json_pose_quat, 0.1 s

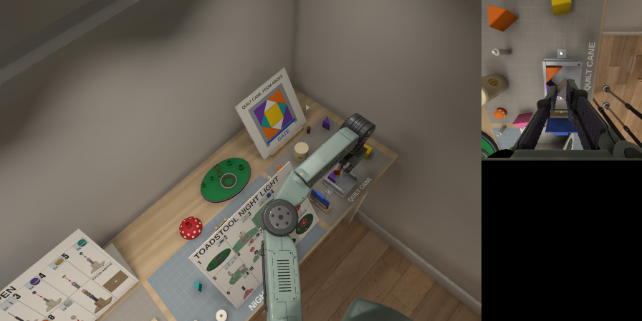R 388 -631 106, 0 0 -100, -98 18 0, 16. Base. Camera 288 -38 1119, 37 -36 -86, -81 -58 -11
{"arm": {"position": [0.388, -0.631, 0.106], "rotation": [0.000, 0.639, -0.769, -0.001], "gripper": 0.016}, "base": [0.000, 0.000, 0.000]}

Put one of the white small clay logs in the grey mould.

{"arm": {"position": [0.388, -0.631, 0.097], "rotation": [0.000, 0.639, -0.769, 0.000], "gripper": 0.009}}
